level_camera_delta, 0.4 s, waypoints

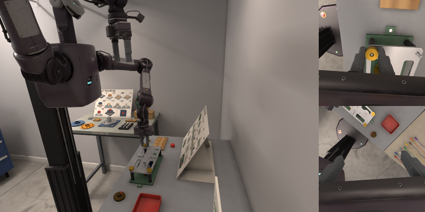R -142 17 681, 0 100 0, 54 0 -84, 110. L -117 538 943, 0 100 0, 97 0 -26, 23. Base. Camera 622, -2 30 95, 100 5 0

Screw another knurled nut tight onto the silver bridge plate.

R500500500501500500500 L500499501500572501515 B500500500
